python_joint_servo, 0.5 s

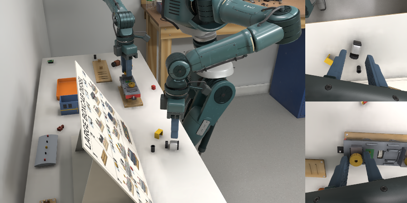R joints 93 -3 -105 97 92 -75 -97, 329 93 937, -1 -1 -100, -28 96 -1, 31. L joints 77 109 -97 117 -95 70 -10, 251 508 920, 0 0 -100, 32 95 0, 39. Torso joints 437. Base. Camera 506 1295 1485, -20 -85 -49, -97 23 0
right.servo_j([1.628, -0.054, -1.833, 1.692, 1.605, -1.312, -1.690])
right.gripper.move(0.031)
left.servo_j([1.336, 1.906, -1.689, 2.037, -1.654, 1.230, -0.182])
left.gripper.move(0.039)
torso.move(0.437)
base.move(0.000, 0.000, 0.000)

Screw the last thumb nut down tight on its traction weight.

right.servo_j([1.634, -0.053, -1.835, 1.699, 1.600, -1.305, -2.648])
right.gripper.move(0.000)
left.servo_j([1.337, 1.907, -1.687, 2.037, -1.653, 1.233, -0.183])
torso.move(0.436)
